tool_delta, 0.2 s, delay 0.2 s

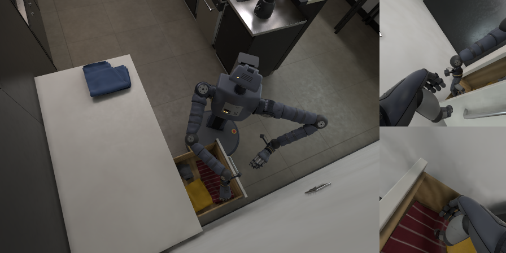R 416 1570 227, -2 100 9, 25 9 -96, 31, tips 15 24 124, 21 69 125, 4 70 125, -13 70 121, -28 72 109. L 589 1441 408, -61 61 -50, 41 78 47, 45, tips 15 -17 124, 21 -77 125, 4 -77 125, -13 -77 122, -27 -79 109. Base. Camera 2252, 10 90 42, 99 -11 0

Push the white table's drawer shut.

R494488465495500492502t500500500i500501500m500501500r500500500l500501500 L500500500500500500501t500500500i500500500m500501500r500501500l500501500 B500500500
